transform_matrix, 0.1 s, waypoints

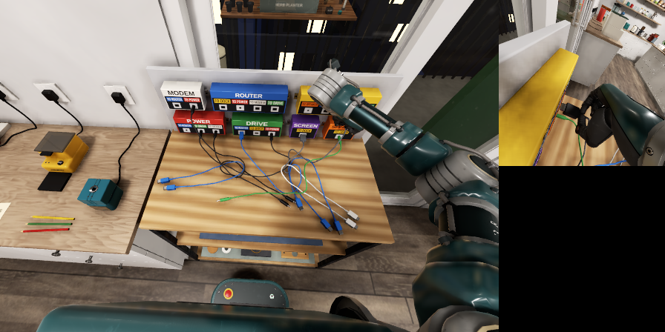R 612 -291 170, 26 -9 -96, -13 -99 6, 0, tips 16 37 107, 19 52 109, 7 46 62, -10 43 55, -22 42 51. Base. Head 3 57. Camera 124 -1 666, 54 3 -84, 5 -100 0
matrix: 0.956 -0.130 0.262 0.612 -0.109 -0.990 -0.092 -0.291 0.271 0.059 -0.961 0.170; gripper: 0.000; thumb: 0.016 0.037 0.107; index: 0.019 0.052 0.109; middle: 0.007 0.046 0.062; ring: -0.010 0.043 0.055; little: -0.022 0.042 0.051
base: 0.000 0.000 0.000
head: 0.050 1.001

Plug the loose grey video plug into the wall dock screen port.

matrix: 0.955 -0.130 0.268 0.619 -0.107 -0.989 -0.098 -0.290 0.278 0.064 -0.958 0.170; thumb: 0.019 0.046 0.103; index: 0.021 0.044 0.104; middle: 0.007 0.045 0.063; ring: -0.010 0.043 0.056; little: -0.021 0.042 0.051
head: 0.048 1.000
